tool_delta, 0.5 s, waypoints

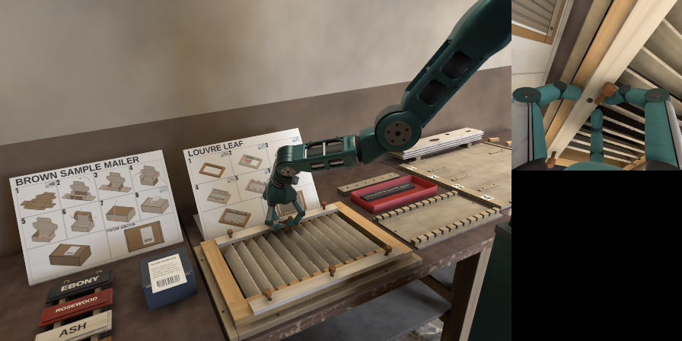R 40 528 810, 2 100 -4, 40 -5 -92, 33, tips 0 -33 137, 18 10 135, -18 10 135. Base. Camera 1369, -3 38 92, 100 8 0

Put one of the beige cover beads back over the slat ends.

R500493501500500500527t500492509i515508505m485509504 B500500500
